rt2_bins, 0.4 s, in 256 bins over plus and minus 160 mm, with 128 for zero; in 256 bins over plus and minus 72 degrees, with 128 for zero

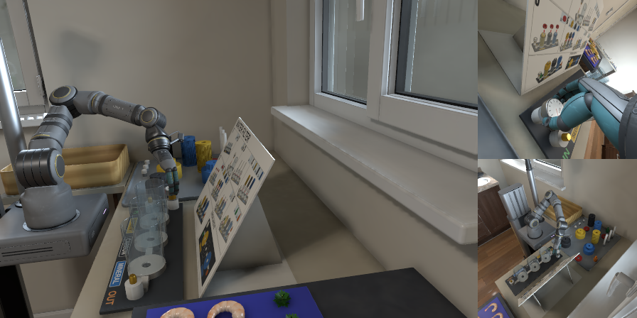R 412 -24 72, 0 0 -100, 25 -97 0, 35, tips 13 15 104, 18 62 105, 3 63 105. Base. Camera 484 -1009 449, 12 95 -29, 99 -14 -5

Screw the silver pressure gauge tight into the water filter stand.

0 128 127 128 128 128 42 193 129 136 125 128 124 127 129 126 128 128 128 128
